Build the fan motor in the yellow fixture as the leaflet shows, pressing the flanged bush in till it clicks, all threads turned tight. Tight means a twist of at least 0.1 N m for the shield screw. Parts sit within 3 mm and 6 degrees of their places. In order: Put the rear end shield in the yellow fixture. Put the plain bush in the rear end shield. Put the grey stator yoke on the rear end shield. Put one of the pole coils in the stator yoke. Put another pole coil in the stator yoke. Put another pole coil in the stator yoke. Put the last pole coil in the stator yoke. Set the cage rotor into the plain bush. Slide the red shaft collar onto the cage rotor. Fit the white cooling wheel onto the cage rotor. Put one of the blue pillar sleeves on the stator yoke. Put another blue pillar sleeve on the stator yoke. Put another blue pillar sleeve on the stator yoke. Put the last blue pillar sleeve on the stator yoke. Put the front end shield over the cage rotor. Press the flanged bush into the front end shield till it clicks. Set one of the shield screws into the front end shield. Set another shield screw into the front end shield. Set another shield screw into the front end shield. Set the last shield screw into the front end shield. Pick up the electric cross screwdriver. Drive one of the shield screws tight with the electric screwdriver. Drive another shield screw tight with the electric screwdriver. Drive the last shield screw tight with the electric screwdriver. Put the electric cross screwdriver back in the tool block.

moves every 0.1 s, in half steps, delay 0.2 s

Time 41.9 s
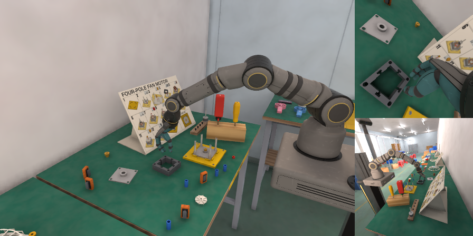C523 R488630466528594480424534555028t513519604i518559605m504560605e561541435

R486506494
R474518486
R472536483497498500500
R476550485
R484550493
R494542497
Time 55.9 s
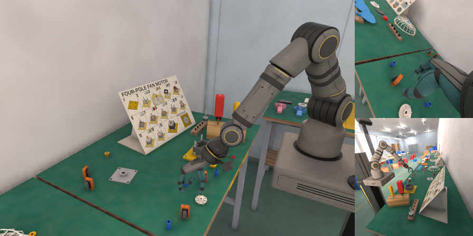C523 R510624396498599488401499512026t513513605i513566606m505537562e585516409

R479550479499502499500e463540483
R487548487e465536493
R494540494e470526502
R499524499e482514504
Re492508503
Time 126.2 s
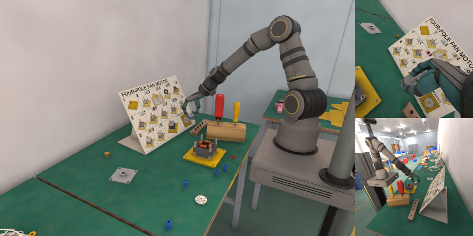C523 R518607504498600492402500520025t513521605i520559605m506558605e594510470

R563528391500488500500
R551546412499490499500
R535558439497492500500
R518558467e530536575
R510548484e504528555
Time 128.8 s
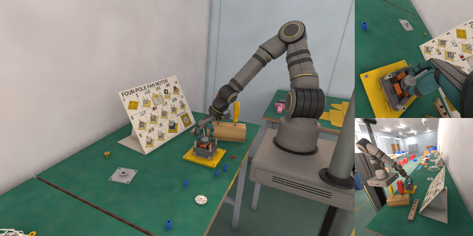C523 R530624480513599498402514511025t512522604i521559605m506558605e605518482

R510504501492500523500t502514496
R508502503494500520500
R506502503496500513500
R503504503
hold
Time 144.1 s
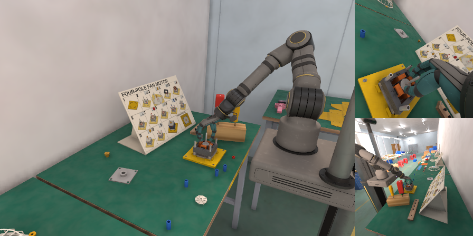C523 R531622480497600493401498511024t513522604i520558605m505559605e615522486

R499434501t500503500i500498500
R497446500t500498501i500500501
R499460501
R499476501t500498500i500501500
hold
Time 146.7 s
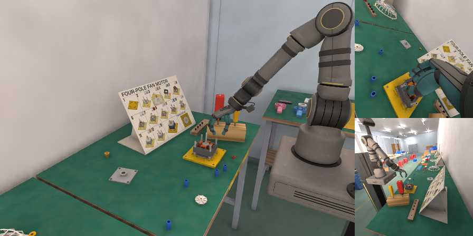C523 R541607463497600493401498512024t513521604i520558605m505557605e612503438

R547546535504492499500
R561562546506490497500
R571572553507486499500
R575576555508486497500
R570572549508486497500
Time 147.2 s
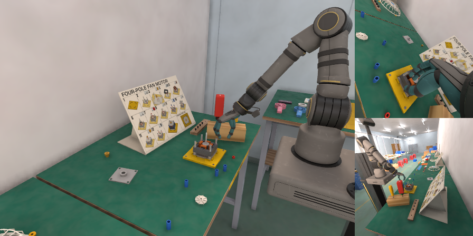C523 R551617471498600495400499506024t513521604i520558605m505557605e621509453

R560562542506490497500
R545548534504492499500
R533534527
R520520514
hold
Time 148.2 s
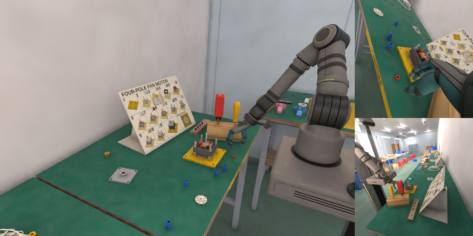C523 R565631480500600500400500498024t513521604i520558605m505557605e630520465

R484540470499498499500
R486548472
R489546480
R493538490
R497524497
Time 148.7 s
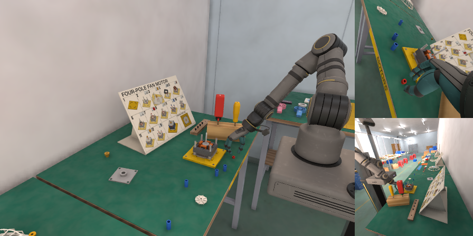C523 R562639475500600499400500497024t513521604i520558605m505557605e636531473

hold
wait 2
Rt500502500i500498500m500498500
Rt500505500i500495500m500495500
hold
Ri500495500m500495500
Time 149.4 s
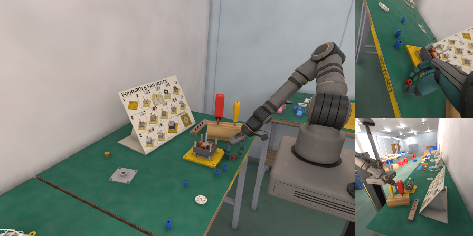C523 R562642475500600500400500497022t513522604i520557605m505555605e637535475

Rt500504500i500494500m500495500
Rt500504500i500493499m500495500
Ri500492499m500496500
Rt500504500i500493499
Rt500501500i500498500
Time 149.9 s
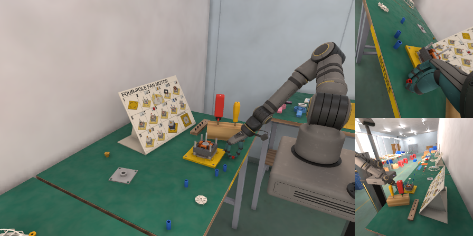C523 R561642475500600500400500497009t513529604i520552606m505548605e637535475

Rt500505499i499496499m500498499
Rt500506498i499496498m500497498
Rt501507498i499494498m500496498
hold
hold
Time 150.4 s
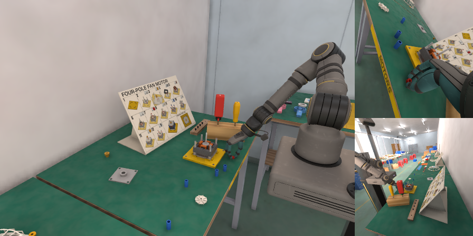C523 R562642475500600500400500497006t513530604i520551606m506547605e637535475

R500484500500502500500t500505499i499495499m500498500
R496462501500506500500t500504499m500500501
R480436506500514500500t501503499i499496499m500501501
R462420507501522499500
R441414509500530500500e467436456
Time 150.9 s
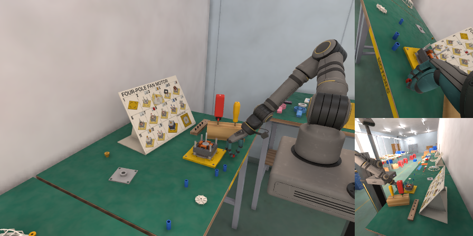C523 R561637475500600500400500500005t512530604i520550606m506545605e636530472

R428412510500536500500e463444458
R424414512500540500500e454448458
R422414513500542500500t501503499e445444451
R421416515500540500500e442448448
R421420515501538501500
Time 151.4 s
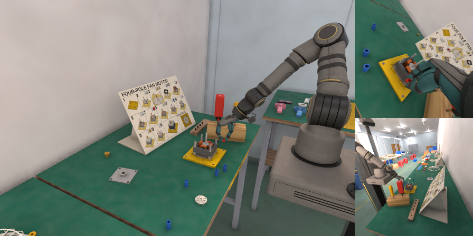C523 R546618478501600500404501527005t512530604i520550606m506546605e626516462

R427442512501530501500
R438466509500522500500
R459498507500514500500
R480518506
R494520503
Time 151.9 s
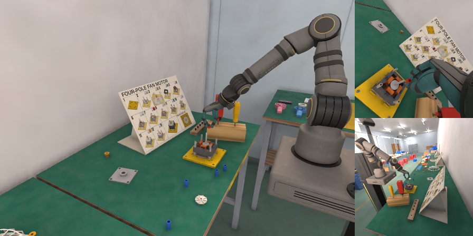C523 R532607480501600500412501547005t512530604i520550606m506546605e617512459

hold
hold
hold
hold
hold
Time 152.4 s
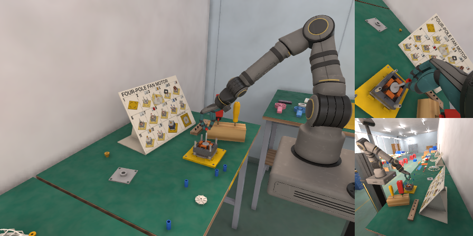C523 R531610480501600500412500548005t512530604i520550606m506546605e615513460

hold
R500500503t502503500
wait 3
R500506500
R500512500
R500516500
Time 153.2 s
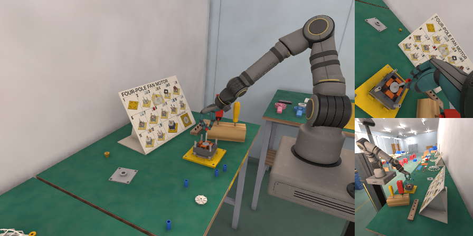C523 R531610480501600500412500548005t513530605i520550606m506545605e615513460

R499514499501500501500
R500512500
R500510500
R501508501
R500506500
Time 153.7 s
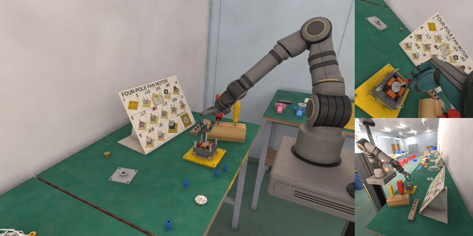C523 R531613480500600501412500548005t513530605i520550606m506545605e614515462

R499506501
R499506501
hold
hold
hold
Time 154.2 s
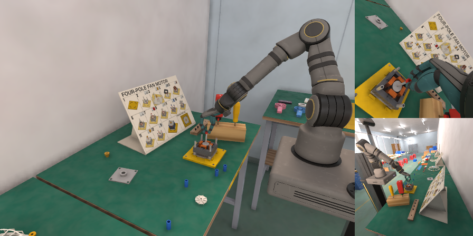C523 R531615480500600501412500548005t513530605i520550606m506545605e614516464

R500512500
R500526500
R500536500
R500538500
R500538500
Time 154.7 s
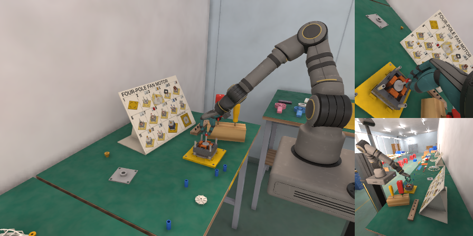C523 R531618480500600501412500548005t513530605i520550606m506545605e614519467

R500538500
R499530501
R497522500
hold
Rt501503499i500497499
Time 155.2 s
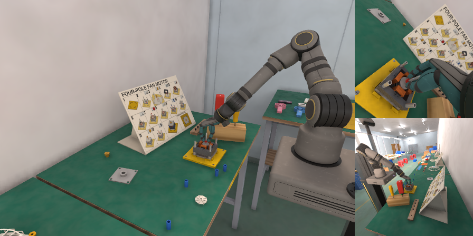C523 R531625480500600501412500548005t513530605i520550606m506545605e613526474

Rt500501500i500499500
Rt500499500i500501500
Rt500498500i499502500m500502500
Rt500498500m500503500
Rt500497500i500503500m500504500
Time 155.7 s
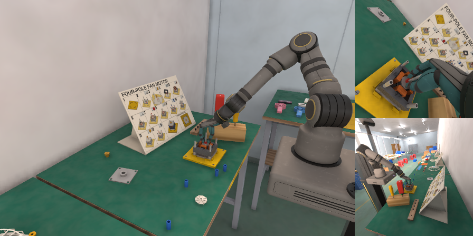C523 R531626480500600501412500548007t513529605i520551606m506546605e613526474

Rt500495500i500505500m500507500
Rt500494499m500508500
Rm500507500
Rt500498500
hold
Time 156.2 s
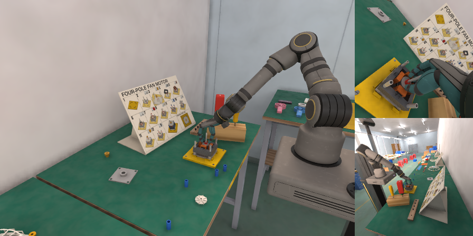C523 R531626480500600501412500548020t513523604i520556606m506555605e613526474

Ri500500499
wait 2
R500480500
R500456500t500497499i500503500m500503500e504460465
R501426501t500492499i500508500m500508500e504430431
R500412494499498499500t500486500i500513500m500513500e499418407
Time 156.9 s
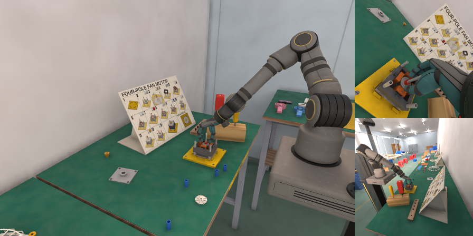C523 R531623480500600501412500548023t512522605i520557605m506557605e613523472

R494426460500488500500i500511500
R485456421500476500500
R482492393500466500500
R481516386499460499500e487508510
R481528386497458500500
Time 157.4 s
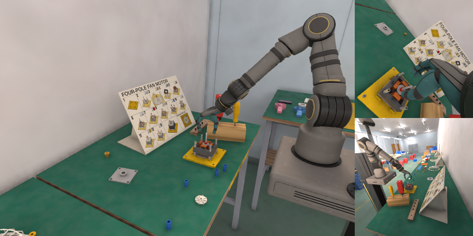C523 R530610469500600501407500537049t512508605i520570605m506570605e612510456

R481532391497458500500
R484532394499456501500
R484530397499456501500e461536540
R484530397499456501500e454538536
R482532395499458499500e444540532
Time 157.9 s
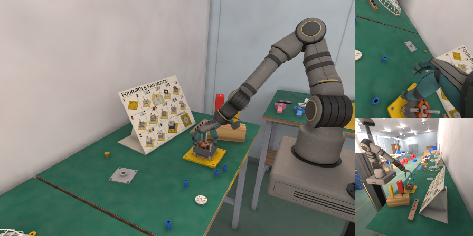C523 R526617445500600501400500506050t512508605i520570605m506570605e607517464

R482534393499458499500
R484536394499460499500
R485538407499466501500
R490540422499472501500
R493540448499482501500e451552516
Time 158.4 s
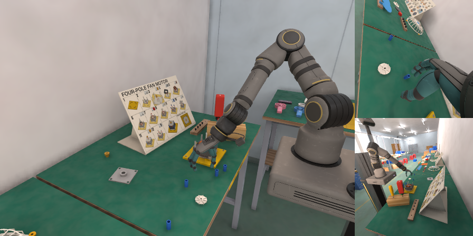C523 R522625422500600500403500475050t512508605i520570605m506570605e593526468

R496536468499488499500e465548516
R497524486500494500500e480532511
R499510496500496500500
hold
hold
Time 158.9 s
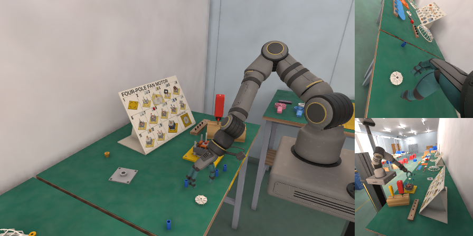C523 R521631415500600500406500466050t512508605i520570605m506570605e585534471

hold
R500512489
R497526477
R496542468
R494548469
R497546477e473560513
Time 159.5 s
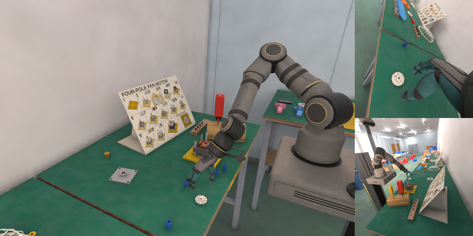C523 R520634412500600500406500466050t512508605i520570605m506570605e582539471

R500538489e483550511
R501524499499500501500e494532509
Re499512504
hold
hold
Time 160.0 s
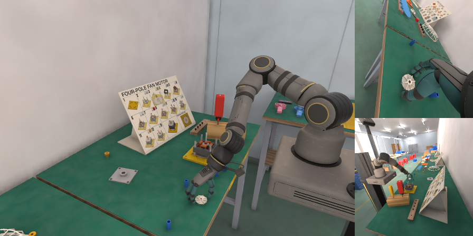C523 R520642409500600500406500466050t512508605i520570605m506570605e578548473

hold
Rt500506500i500494500m500495500
Rt500511500i500489500m500489500
R499502501t501505500i500498500m500499500
Rt501508500i500499500m500499500
Rt501508499i499500500m499500500
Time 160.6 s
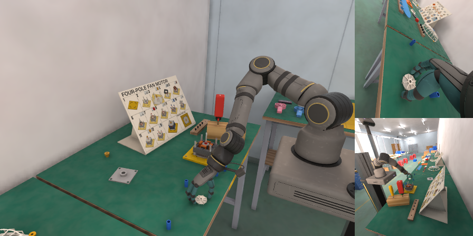C523 R520642409500600499406500466041t512510605i520563605m506564605e578547473

Ri500498500m500498500
hold
Rt500506500i500498500m500498500
Rt500505500
Ri500498500m500498500
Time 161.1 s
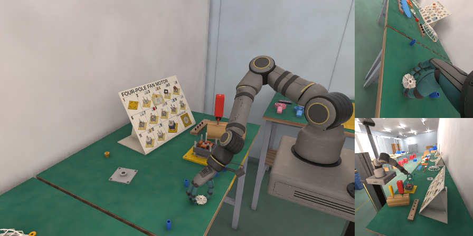C523 R520642409500600499406500466036t513515604i520563605m505563605e578547473

R500490503
R500470508500504500500
R504448527500510500500i500497500e534450500
R510432555500518500500m500498500e559432505
R515428585500528500500e582422505
R516430609500536500500e595422501
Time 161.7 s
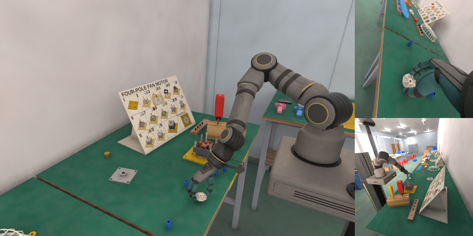C523 R520637411500600500405500469035t513516604i520563605m505563605e583540473

R518438619500540500500m500499500
R519442623500544500500
R519444620500546500500e585432468
R519444620500546500500e576436457
R518444622500546500500e565440449
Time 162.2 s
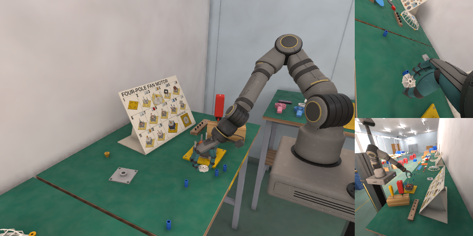C523 R524622435499600499400499497035t513516605i520563606m505563605e603524470

R519444623501546499500e553442437
R518444624501544499500
R518446622503542500500
R516456617501536501500
R515474605501530501500
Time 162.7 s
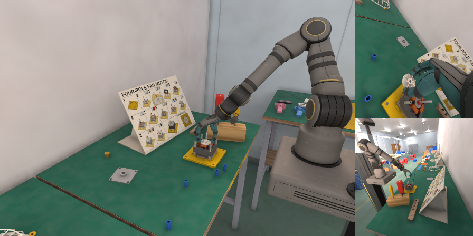C523 R528610462500600500405500531035t513516605i520563606m505563605e614511457

R512498579500520500500
R507520547500512500500
R503526520
R500518506
hold
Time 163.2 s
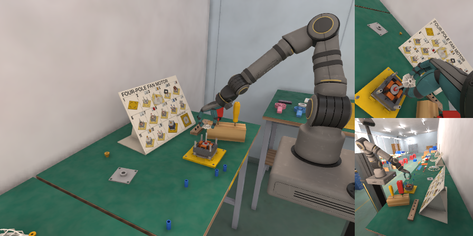C523 R531608479499600500412499547035t513516605i520563606m505563605e616512458

hold
hold
R499506501
R499512501503500500500
R500518503t501503499
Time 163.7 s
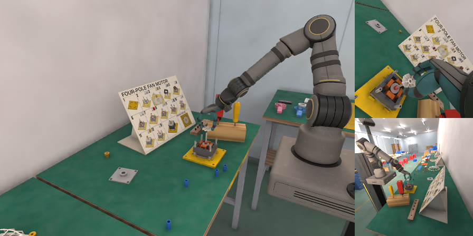C523 R531610480499600500412499547035t513516605i520563606m505563605e615513459

R501520501
R501516501
R500510500
R500506500
R500506500
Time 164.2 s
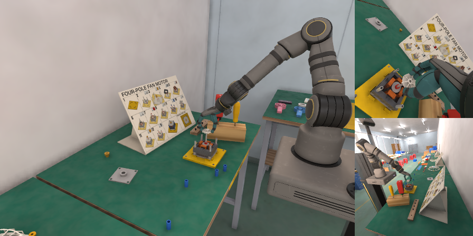C523 R531613480499600501412498547035t513515604i520563606m505563605e615515463

R500506500
R500506500
hold
hold
hold
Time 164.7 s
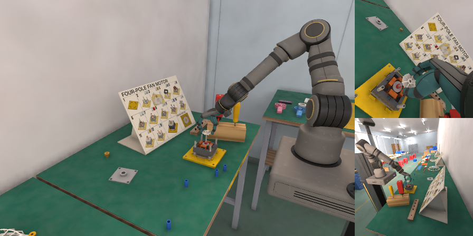C523 R531614480499600501412498547035t513515604i520563606m505563605e615516464

R499512501
R499524501
R499532501
R500532500
R500532500
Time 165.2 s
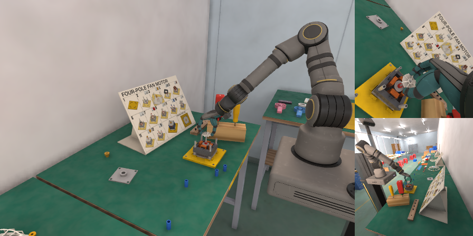C523 R531618480499600501412498547035t513515604i520563606m505563605e615519467

R500532500
R499526501
R500520500
hold
R500504500t500502500i500498499
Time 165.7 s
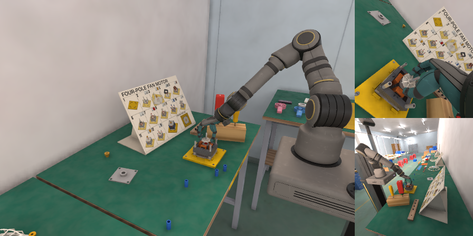C523 R531624480499600501412498547035t513515604i520563606m505563605e614525473

Rt500501500i500499500
Rt500499500i500501500m500501500
Rt500499500i500502500m500502500
Rt500498500i500502500m500503500
Rt500497500i500503500m500503500
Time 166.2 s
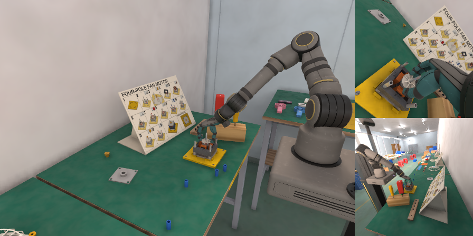C523 R531625480499600501412498547037t513514604i520564605m505563605e614526473

Rt500495500i500505500m500505500
Rt500497500
Rt500498500
hold
hold
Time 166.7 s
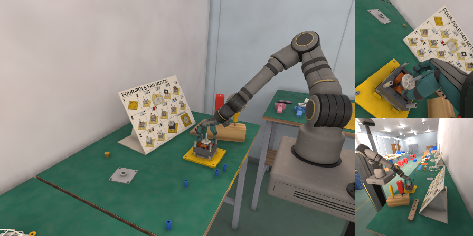C523 R531625480499600501412498547047t513510604i520569605m505569605e614526473

hold
R500480500e506486489
R500456500t500504500i500497500m500497500
R499426499t500506500i500492500m500491500
R496414490500496500500i500490500m500495500e495418408
R480440458500488500500t500504500i500495500m500495500
R466478424500478500500t500503500i500496500m500496500
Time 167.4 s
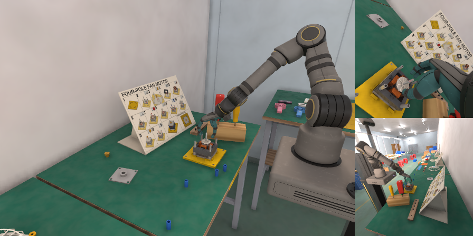C523 R531614479499600501412498547036t513515604i520563605m505563605e615516464

R454518398499470499500t500503500
R453538391499464499500t500503500e456540544
R453548391499462499500t500502500i500498500e448554556
R453550391499460499500t500502500m500498500e438560551
R453550394500462500500t500499500i500499500m500499500
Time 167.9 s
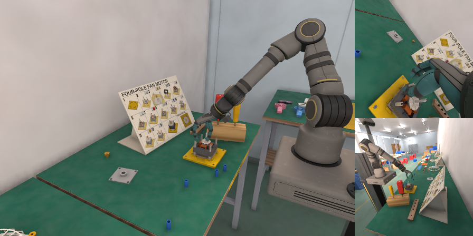C523 R522616459499600501404499527028t513518604i520559605m505559605e607518466

R454548398500466500500t500501500i500501500
R460544410499472501500m500501500
R467536425497478500500e441544509
R476526442497484500500e455536503
R483518458500488500500e466528500
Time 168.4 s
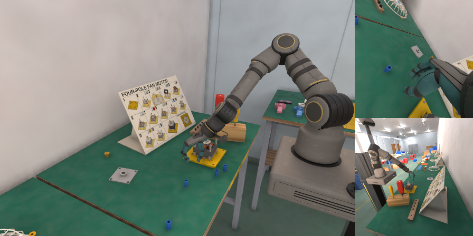C523 R513626438500600500400500503027t513519604i520559605m505559605e591529471

R489510475
hold
hold
hold
R496510487
